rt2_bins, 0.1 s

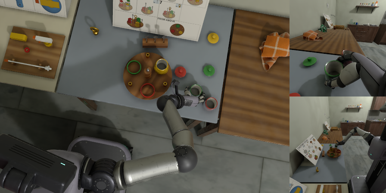R 495 -449 46, 68 -18 -71, -25 -97 0, 55, tips 13 5 105, 19 73 105, 5 72 105, -8 34 55. Base. Camera 159 -289 1411, 19 4 -98, 20 -98 0

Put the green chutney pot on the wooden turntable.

0 128 128 128 128 128 128 109 128 128 128 128 125 128 128 128 128 128 128 128 128 128 128
